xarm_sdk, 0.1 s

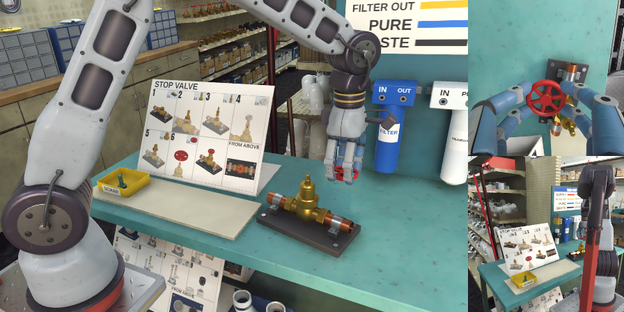R 708 -403 141, 1 -1 -100, -100 5 -1, 36, tips 20 -26 145, 18 27 145, -18 27 146, -18 -27 146. Camera 20 -535 514, 78 46 -43, 47 -88 -7
arm.set_servo_cartesian([708.3, -403.3, 140.8, -179.6, -0.3, -92.8])
arm.set_gripper_position(246)
arm.move_thumb(19.7, -25.8, 145.1)
arm.move_index(18.4, 26.6, 145.4)
arm.move_middle(-18.4, 26.9, 145.5)
arm.move_ring(-18.4, -27.2, 145.6)

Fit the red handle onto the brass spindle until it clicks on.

arm.set_servo_cartesian([687.9, -368.5, 173.3, -179.8, 0.0, -92.8])
arm.set_gripper_position(147)
arm.move_thumb(18.6, 7.1, 130.1)
arm.move_index(18.4, -20.4, 119.6)
arm.move_middle(-18.4, -20.0, 119.6)
arm.move_ring(-18.4, 20.5, 118.2)
